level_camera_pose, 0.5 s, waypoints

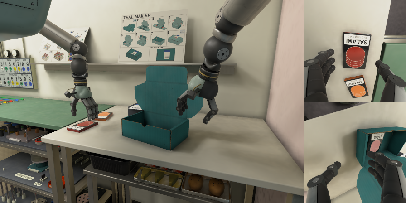R 147 176 608, -15 91 40, -82 -34 46, 69, tips 0 -46 145, 23 39 147, 0 40 147, -23 40 147. L -339 252 848, 0 100 0, -91 0 41, 103, tips 0 61 145, 23 -60 147, 0 -60 147, -23 -60 147. Base. Camera 315, 0 21 98, 100 0 0
R537544402485591540418466546069t500500500i500500500m500500500r500500500 L415563462500600500409500541103t500500500i500500500m500500500r500500500 B500500500

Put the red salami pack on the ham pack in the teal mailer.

R537544402486591540418466547052t500508500i500491500m500491500r500491500 L415563462500600500409500541104t500501500
